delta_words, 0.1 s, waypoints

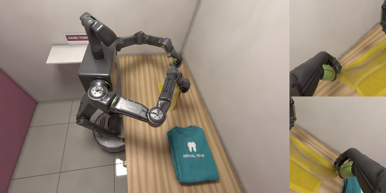R 323 764 610, 5 100 6, 99 -6 13, 0, tips 16 44 122, 22 59 126, 5 56 125, -13 50 122, -27 51 110. L 315 763 837, 8 100 -6, -100 8 3, 0, tips 14 -47 121, 22 -58 126, 2 -55 125, -12 -50 121, -28 -52 109. Base. Camera 1020, 6 82 57, 100 -7 0

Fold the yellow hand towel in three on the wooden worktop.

R right 21 down 18 cw 1 tipleft 2t505535478i497474488m500487493r500500500 L right 20 down 18 cw 1 tipleft 2t506469480i498524488m502511495r500499500l500500500 B500500500
